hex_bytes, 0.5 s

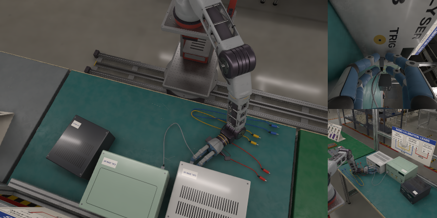R 90 1040 190, -79 2 -62, -2 -100 -1, 11, tips 18 -13 146, 18 14 146, -18 16 147, -18 -15 146. Base. Camera 1092, -5 91 41, 100 6 0

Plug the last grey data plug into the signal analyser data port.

82D8546CB80A81D803E028007E5807800800800800800800800800800800800800
